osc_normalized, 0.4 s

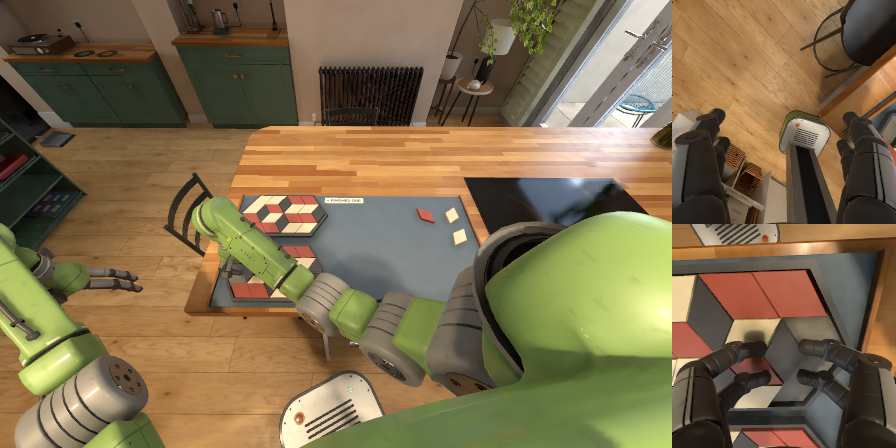R 523 67 37, 0 -1 -100, 43 90 -1, 30, tips 18 -24 130, 18 22 131, -18 21 131, -18 -22 131. L 508 382 153, 0 0 -100, 29 -96 0, 126, tips 18 74 147, 18 -74 147, -18 -74 147, -18 74 147. Base. Head -25 53. Camera 102 -29 714, 55 -25 -80, -42 -91 0

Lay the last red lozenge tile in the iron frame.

[-0.012, -0.218, 0.118, 0.000, -0.001, 0.073, 0.26, 0.000, -0.035, 0.003, 0.000, 0.044, 0.000, 0.000, 0.050, 0.000, 0.000, -0.040, 0.000, 0.000, 0.000, 0.000, 0.000, 0.000, 0.000, -1.00, 0.000, 0.000, 0.000, 0.000, 0.000, 0.000, 0.000, 0.000, 0.000, 0.000, 0.000, 0.000, 0.000, 0.000, 0.000, 0.000, 0.000]
